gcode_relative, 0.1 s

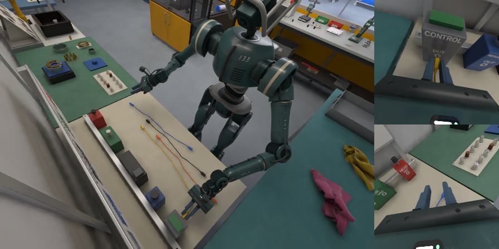R 445 -393 143, 64 -53 -56, -65 -76 -1, 30. L 637 322 59, 83 0 -56, -1 -100 -2, 15. Base. Camera 784 366 855, -47 -40 -79, -74 67 10

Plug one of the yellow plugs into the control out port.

T2 G91 G1 X2.8 Y0.1 Z0.0 A0.0 B0.0 C0.0 S0.0
